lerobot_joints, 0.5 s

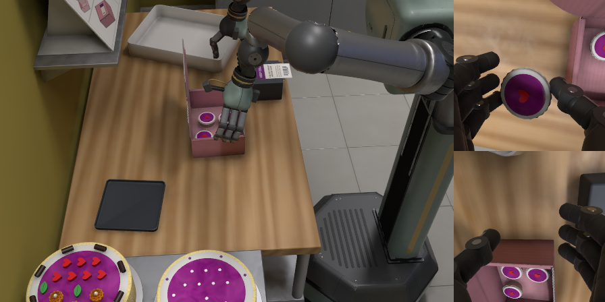R joints 114 49 -120 117 -68 -1 -25, 514 -257 951, 18 0 -98, -98 0 -18, 59, tips 0 -39 145, 23 37 146, 0 37 147, -23 38 146. L joints 117 20 -117 113 -74 -2 -90, 542 124 993, 32 16 -93, 3 -99 -16, 50, tips 0 29 146, 23 -37 147, 0 -38 147, -23 -33 148. Torso joints 736. Base. Camera 569 1154 1992, -2 -69 -73, -100 5 -2
{"right_j1.pos": 114.1, "right_j2.pos": 49.1, "right_j3.pos": -120.4, "right_j4.pos": 117.3, "right_j5.pos": -68.4, "right_j6.pos": -1.3, "right_j7.pos": -24.5, "right_grip.pos": 47, "right_thumb_x.pos": 0.0, "right_thumb_y.pos": -39.1, "right_thumb_z.pos": 145.0, "right_index_x.pos": 23.0, "right_index_y.pos": 37.2, "right_index_z.pos": 146.4, "right_middle_x.pos": 0.0, "right_middle_y.pos": 37.5, "right_middle_z.pos": 146.7, "right_ring_x.pos": -23.0, "right_ring_y.pos": 37.6, "right_ring_z.pos": 146.2, "left_j1.pos": 117.4, "left_j2.pos": 20.0, "left_j3.pos": -117.4, "left_j4.pos": 112.8, "left_j5.pos": -73.6, "left_j6.pos": -2.1, "left_j7.pos": -90.3, "left_grip.pos": 39, "left_thumb_x.pos": 0.0, "left_thumb_y.pos": 29.4, "left_thumb_z.pos": 145.7, "left_index_x.pos": 23.0, "left_index_y.pos": -37.4, "left_index_z.pos": 146.7, "left_middle_x.pos": 0.0, "left_middle_y.pos": -38.0, "left_middle_z.pos": 146.5, "left_ring_x.pos": -23.0, "left_ring_y.pos": -33.0, "left_ring_z.pos": 148.2, "t1.pos": 735.9, "forward.pos": 0.0, "left.pos": 0.0, "turn_left.pos": 0.0}

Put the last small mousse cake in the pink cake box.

{"right_j1.pos": 114.2, "right_j2.pos": 49.2, "right_j3.pos": -120.3, "right_j4.pos": 117.4, "right_j5.pos": -68.4, "right_j6.pos": -1.2, "right_j7.pos": -24.5, "right_grip.pos": 47, "right_thumb_x.pos": 0.0, "right_thumb_y.pos": -39.0, "right_thumb_z.pos": 145.0, "right_index_x.pos": 23.0, "right_index_y.pos": 37.9, "right_index_z.pos": 146.4, "right_middle_x.pos": 0.0, "right_middle_y.pos": 38.0, "right_middle_z.pos": 146.7, "right_ring_x.pos": -23.0, "right_ring_y.pos": 37.9, "right_ring_z.pos": 146.2, "left_j1.pos": 110.0, "left_j2.pos": 2.1, "left_j3.pos": -117.1, "left_j4.pos": 98.8, "left_j5.pos": -72.1, "left_j6.pos": -2.5, "left_j7.pos": -84.9, "left_grip.pos": 38, "left_thumb_x.pos": 0.0, "left_thumb_y.pos": 28.1, "left_thumb_z.pos": 145.5, "left_index_x.pos": 23.0, "left_index_y.pos": -38.2, "left_index_z.pos": 146.7, "left_middle_x.pos": 0.0, "left_middle_y.pos": -38.2, "left_middle_z.pos": 146.5, "left_ring_x.pos": -23.0, "left_ring_y.pos": -31.3, "left_ring_z.pos": 148.0, "t1.pos": 735.2, "forward.pos": -0.1, "left.pos": 0.0, "turn_left.pos": 0.0}
